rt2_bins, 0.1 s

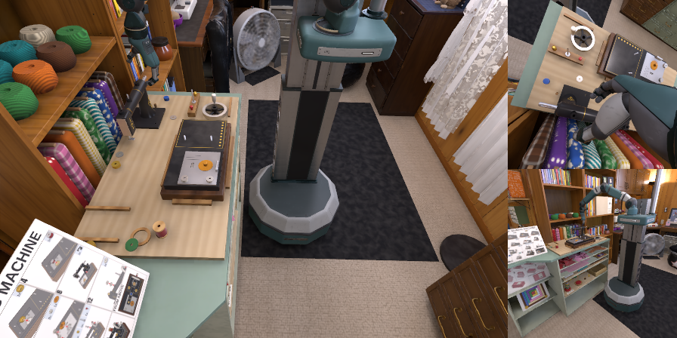R 160 -655 1100, -23 -61 -75, 33 68 -65, 74, tips 15 3 124, 21 91 125, 4 92 125. Base. Camera 1044 -268 1606, -66 1 -75, -1 100 2

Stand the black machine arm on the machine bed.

0 132 123 130 131 130 141 60 128 128 128 128 128 128 128 128 128 128 128 128
